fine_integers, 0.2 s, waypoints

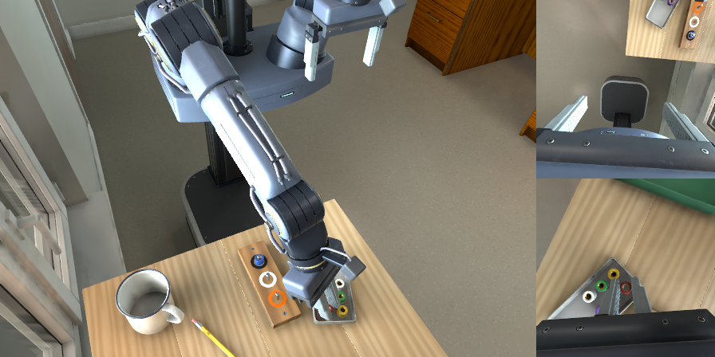R 730 -128 34, 36 19 -91, 47 -88 0, 17. L 446 19 316, 0 0 -100, 0 -100 0, 110. Camera 956 -359 701, -61 29 -74, 41 91 2
73040,-12752,3448,-28882,-7238,-6142,1689,44572,1888,31638,-31401,5,13,11000

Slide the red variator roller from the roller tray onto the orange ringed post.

72965,-12694,5547,-28885,-7241,-6147,0,44572,1882,31638,-31405,5,-5,11000
